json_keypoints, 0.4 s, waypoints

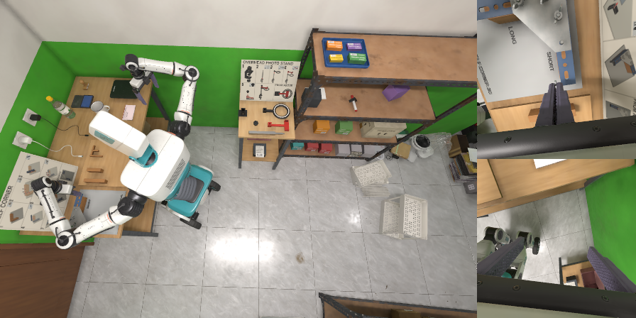R 349 -380 296, 0 0 -100, 0 -100 0, 128. L 483 326 115, 0 -1 -100, 93 37 0, 3. Base. Camera -484 158 1425, 14 -32 -94, -91 -42 1
{"right": {"points": [349.4, -380.4, 416.0, 349.4, -306.3, 296.0, 349.4, -454.3, 295.9]}, "left": {"points": [482.8, 326.9, 234.7, 493.2, 330.4, 114.7, 472.3, 321.9, 114.7]}, "base": [0.0, 0.0, 0.000]}

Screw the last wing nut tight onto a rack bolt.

{"right": {"points": [349.5, -380.4, 416.0, 349.5, -306.3, 296.1, 349.5, -454.3, 296.0]}, "left": {"points": [473.3, 404.2, 227.0, 481.2, 411.0, 107.0, 465.8, 398.2, 107.0]}}
